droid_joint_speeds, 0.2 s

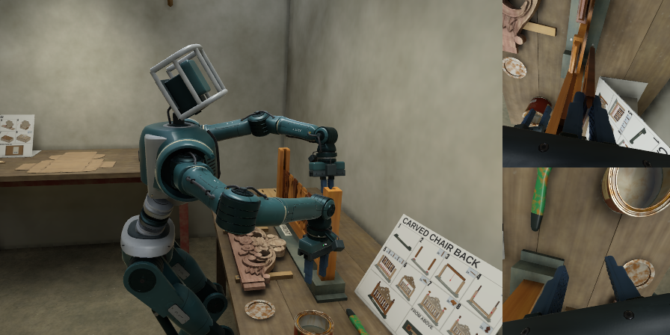R joints 89 75 -102 110 -95 78 97, 400 -370 840, 0 0 -100, -88 -48 0, 50. L joints 105 -11 -103 50 -60 75 -33, 513 -147 988, 0 -26 -97, 100 -1 0, 9. Torso joints 342. Base. Camera 30 -1269 1419, 18 95 -27, 98 -19 2

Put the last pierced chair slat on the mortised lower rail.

[0.00, 0.00, 0.00, 0.00, 0.00, 0.00, 0.00, 0.55, 0.04, -0.03, -0.01, 0.33, -0.05, -0.16, 0.32, 1.00, 0.000, 0.000, 0.000, 0.00]
